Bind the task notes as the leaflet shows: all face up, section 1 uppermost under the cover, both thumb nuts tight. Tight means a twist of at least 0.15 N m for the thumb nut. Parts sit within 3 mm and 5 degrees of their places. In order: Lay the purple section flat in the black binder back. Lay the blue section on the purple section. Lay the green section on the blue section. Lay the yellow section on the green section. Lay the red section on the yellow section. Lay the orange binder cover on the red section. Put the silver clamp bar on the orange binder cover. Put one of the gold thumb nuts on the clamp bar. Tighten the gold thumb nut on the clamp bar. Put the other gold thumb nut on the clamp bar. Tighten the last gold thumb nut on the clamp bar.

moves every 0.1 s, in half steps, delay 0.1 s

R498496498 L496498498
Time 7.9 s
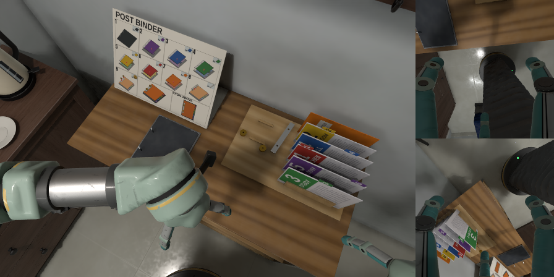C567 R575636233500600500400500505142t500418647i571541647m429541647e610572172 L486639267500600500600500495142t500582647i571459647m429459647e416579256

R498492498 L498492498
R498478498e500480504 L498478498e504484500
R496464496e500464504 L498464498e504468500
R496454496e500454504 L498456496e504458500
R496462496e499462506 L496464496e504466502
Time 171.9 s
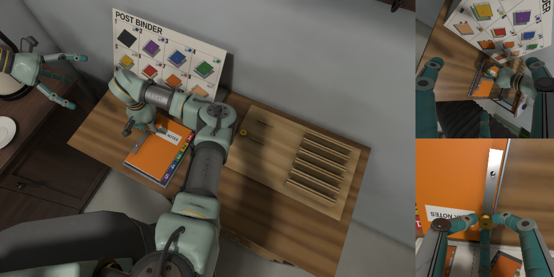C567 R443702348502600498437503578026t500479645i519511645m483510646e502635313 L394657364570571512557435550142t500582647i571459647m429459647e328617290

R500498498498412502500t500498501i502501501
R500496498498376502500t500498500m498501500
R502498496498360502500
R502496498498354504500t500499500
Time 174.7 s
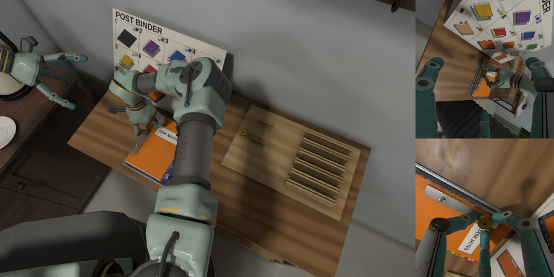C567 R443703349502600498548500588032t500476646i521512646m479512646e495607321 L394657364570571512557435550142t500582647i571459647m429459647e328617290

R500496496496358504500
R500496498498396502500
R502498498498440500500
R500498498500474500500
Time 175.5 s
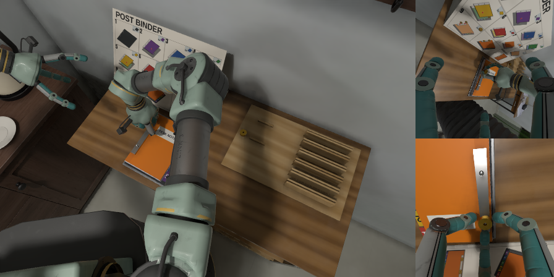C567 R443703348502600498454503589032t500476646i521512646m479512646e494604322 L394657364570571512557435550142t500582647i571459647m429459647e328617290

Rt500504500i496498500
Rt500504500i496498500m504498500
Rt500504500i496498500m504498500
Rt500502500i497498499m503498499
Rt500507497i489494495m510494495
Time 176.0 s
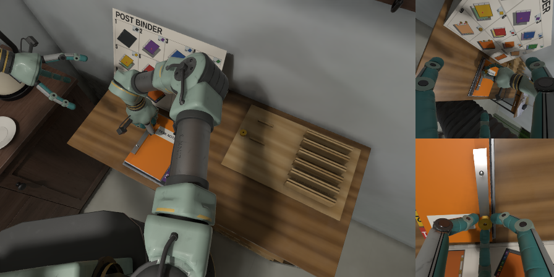C567 R443703348502600498454502589023t500481646i517510647m483510646e494604322 L394657364570571512557435550142t500582647i571459647m429459647e328617290

Rt500511495i485491492m515491492
Rt500509495i486492492m513493493
R502496496500508500500t500508496
R502496496500544500500i487493493
R502496496502588498500
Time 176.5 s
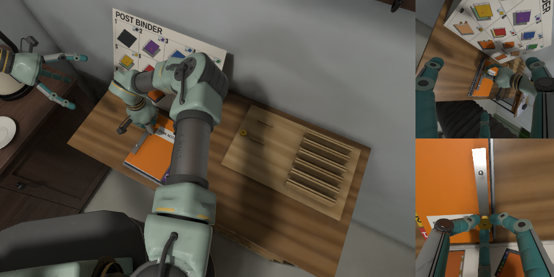C567 R443703349502600498456502590019t500483645i515508646m485508645e494604322 L394657364570571512557435550142t500582647i571459647m429459647e328617290

R502496496502624498500t500508496i486493492
R502496496504642498500
R502496496504648498500
R502496498504650496500t500509496i485493492m513493493
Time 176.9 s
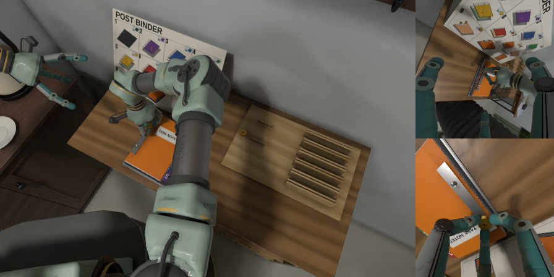C567 R443703348502600498508502600019t500483645i516508646m485509645e495606321 L394657364570571512557435550142t500582647i571459647m429459647e328617290

R502496498502650496500
R502496498502650498500i484492491
R502496498504650498500
R502496498504650496500e511528493
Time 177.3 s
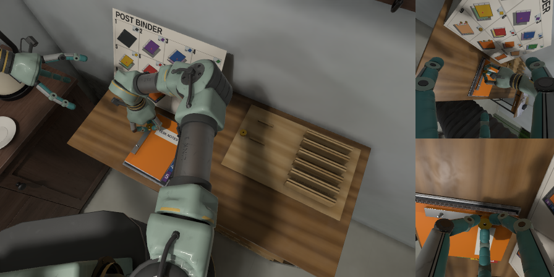C567 R443703348502600498583499555019t500483645i516508646m486508645e496608321 L394657364570571512557435550142t500582647i571459647m429459647e328617290

R502496498504650496500
R502496498504652496500i484494492
R502496498504652496500
R502496498504650498500
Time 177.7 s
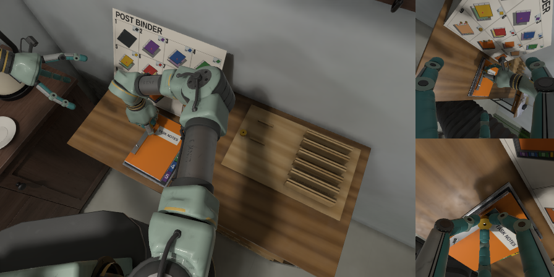C567 R443703348502600498597497478019t500483645i516508646m485508645e498612320 L394657364570571512557435550142t500582647i571459647m429459647e328617290

R502496498504650498500
R504496498504650498500
R504496498502650496500
R504496498502650496500
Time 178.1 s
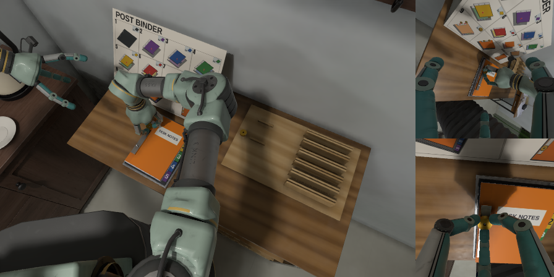C567 R443703348502600499559498420019t500483645i515508646m485508645e500616319 L394657364570571512557435550142t500582647i571459647m429459647e328617290

R504496498502650496500
R504496496504650496500i486493492
R504496496504652498500
R504496496504652498500
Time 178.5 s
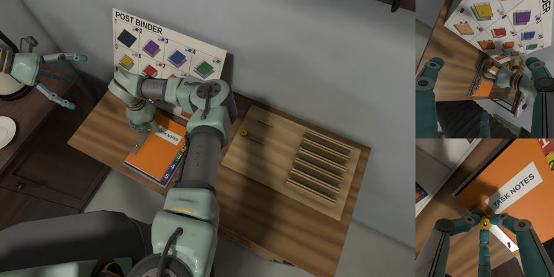C567 R443703349502600498483499401019t500483645i515509646m485508645e501620318 L394657364570571512557435550142t500582647i571459647m429459647e328617290

R504496496502650498500
R502496496502650498500
R502496496502650496500
R502496496502650496500
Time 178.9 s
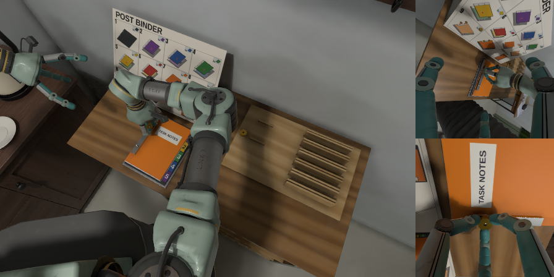C567 R443703349502600499417501445019t500483645i515509646m485509645e502625316 L394657364570571512557435550142t500582647i571459647m429459647e328617290

R502496496502650496500
R502496496502650498500
R500496496504650498500
R500494496504644498500
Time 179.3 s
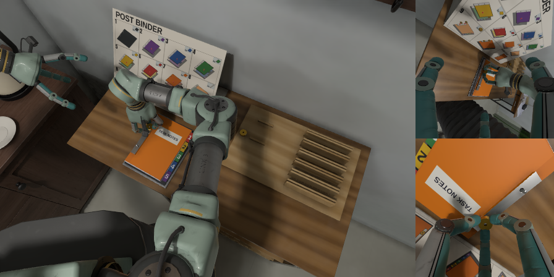C567 R443703349502600498405503532019t500483645i516509646m485509645e502631315 L394657364570571512557435550142t500582647i571459647m429459647e328617290

R500494496502606498500t500507497i485492492m512493493
hold
hold
hold
